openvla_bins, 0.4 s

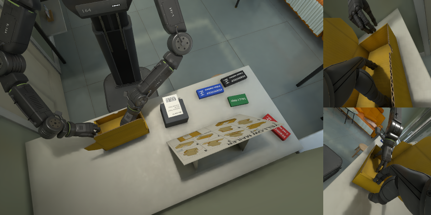R -332 113 925, 1 38 92, 97 -22 8, 31, tips 13 18 105, 19 60 106, 5 62 106, -8 34 55, -18 33 50. L -173 88 1011, -1 41 91, 59 -74 33, 81, tips 14 8 103, 20 -88 105, 5 -90 105, -8 -34 56, -18 -33 50. Base. Camera 1740, 0 -39 -92

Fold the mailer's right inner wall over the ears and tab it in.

123 129 119 129 123 118 169 128 121 128 127 124 128 128 136 128 128 128 128 128 128 128 128 129 128 128 128 128 220 128 128 128 128 128 128 128 128 128 128 128 128 128 128 128 128 128 128
